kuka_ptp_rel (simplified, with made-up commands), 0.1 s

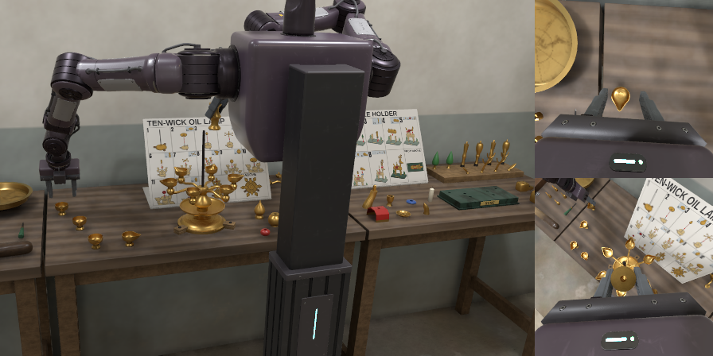R joints 113 13 -92 120 -68 -6 -25, 385 106 1143, 35 36 -87, 70 -71 -1, 35. L joints 82 61 -122 61 -30 12 -82, 570 532 853, 38 -2 -93, -6 -100 0, 57. Torso joints 812. Base. Camera -1132 511 1536, 87 -34 -35, -34 -94 6

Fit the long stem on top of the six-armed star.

R: PTP_REL {A1 -0.06, A2 -0.22, A3 -0.10, A4 -0.60, A5 0.11, A6 0.06, A7 -0.38}
R: GRIP(23.1)
